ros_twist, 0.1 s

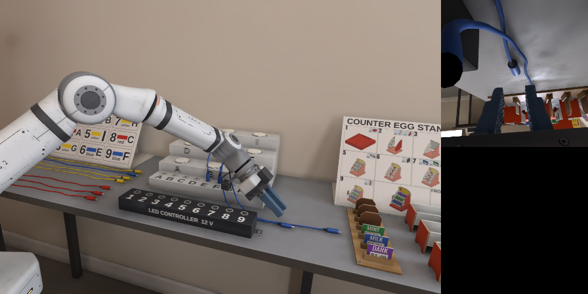R 777 261 51, 67 -33 -66, 44 90 0, 24. Base. Camera 584 -418 427, 4 96 -29, 100 -3 3

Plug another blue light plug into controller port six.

twist: {linear: {x: 0.014, y: -0.005, z: -0.023}, angular: {x: 0.00, y: 0.00, z: 0.00}}
gripper: {position: 0.021}
cmd_vel: {linear: {x: 0.000, y: 0.000}, angular: {z: 0.00}}
